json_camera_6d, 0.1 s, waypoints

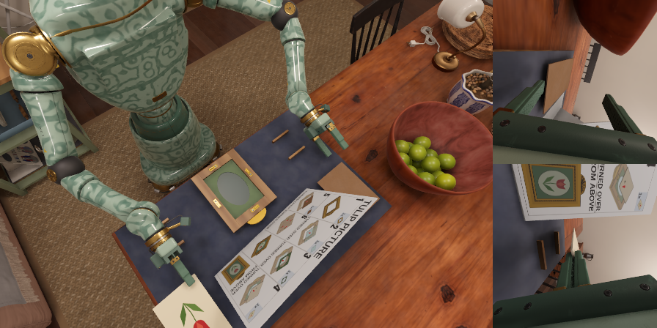R -153 312 698, 61 79 -6, 35 -34 -87, 2. L 303 -50 890, 60 80 -4, 18 -18 -97, 99. Base. Camera 886, 2 -40 -91
{"right": {"position": [-0.153, 0.312, 0.698], "rotation": [0.708, -0.510, 0.489, 0.353, -0.344, -0.870], "gripper": 0.002}, "left": {"position": [0.303, -0.050, 0.890], "rotation": [0.775, -0.577, 0.257, 0.184, -0.184, -0.966], "gripper": 0.099}, "base": [0.000, 0.000, 0.000]}

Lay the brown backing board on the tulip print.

{"right": {"position": [-0.172, 0.291, 0.699], "rotation": [0.598, -0.454, 0.661, 0.521, -0.406, -0.751], "gripper": 0.000}, "left": {"position": [0.302, -0.050, 0.890], "rotation": [0.775, -0.578, 0.257, 0.184, -0.184, -0.966], "gripper": 0.099}, "base": [0.000, 0.000, 0.000]}
